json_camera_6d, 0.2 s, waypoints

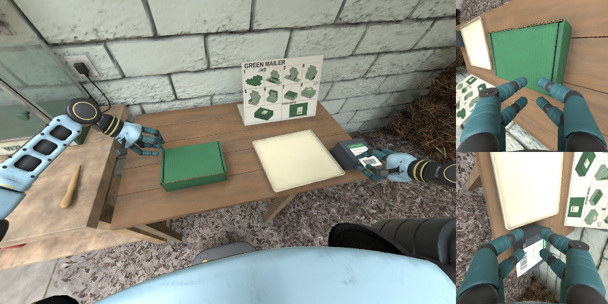R 495 35 547, -14 -10 99, -14 -98 -12, 24, tips 19 -20 131, 19 20 131, -19 20 131, -19 -20 131. L -257 -18 560, 56 38 73, -80 47 37, 14, tips 18 15 131, 19 -15 131, -19 -15 131, -19 15 131. Base. Head -12 54. Camera 594, 0 -59 -81
{"right": {"position": [0.495, 0.035, 0.547], "rotation": [-0.980, 0.157, -0.124, -0.143, -0.983, -0.117], "gripper": 0.024, "thumb": [0.019, -0.020, 0.131], "index": [0.019, 0.020, 0.131], "middle": [-0.019, 0.020, 0.131], "ring": [-0.019, -0.020, 0.131]}, "left": {"position": [-0.257, -0.018, 0.560], "rotation": [0.205, 0.792, -0.575, -0.800, 0.474, 0.368], "gripper": 0.014, "thumb": [0.018, 0.015, 0.131], "index": [0.019, -0.015, 0.131], "middle": [-0.019, -0.015, 0.131], "ring": [-0.019, 0.015, 0.131]}, "base": [0.000, 0.000, 0.000], "head": [-0.210, 0.943]}

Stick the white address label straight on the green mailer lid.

{"right": {"position": [0.567, 0.050, 0.546], "rotation": [-0.981, 0.158, -0.116, -0.133, -0.972, -0.194], "gripper": 0.024, "thumb": [0.019, -0.019, 0.131], "index": [0.019, 0.020, 0.131], "middle": [-0.019, 0.020, 0.131], "ring": [-0.019, -0.019, 0.131]}, "left": {"position": [-0.257, -0.017, 0.560], "rotation": [0.205, 0.792, -0.575, -0.800, 0.474, 0.368], "gripper": 0.013, "thumb": [0.018, 0.015, 0.131], "index": [0.019, -0.015, 0.131], "middle": [-0.019, -0.015, 0.131], "ring": [-0.019, 0.015, 0.131]}, "base": [0.000, 0.000, 0.000], "head": [-0.209, 0.942]}
